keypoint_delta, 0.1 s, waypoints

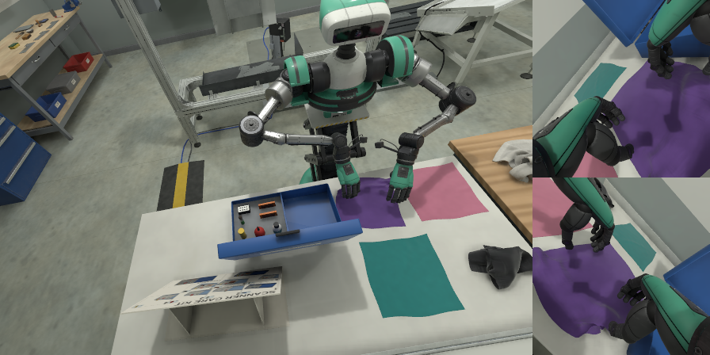R 221 873 588, -3 100 3, 33 3 -94, 44, tips 15 17 124, 21 76 125, 4 76 125, -13 77 122, -28 79 109. L 380 882 556, -1 100 -1, 35 1 94, 45, tips 15 -17 124, 21 -77 125, 4 -76 125, -13 -77 122, -27 -79 109. Base. Camera 1781, -11 78 61, 99 14 0

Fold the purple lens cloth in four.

R495505484503501495500500503t500500500i500500500m500500500r500499500l500501500 L499509500501501504498500495t500501500i500499500m500500500r500501500l500500500 B500500500
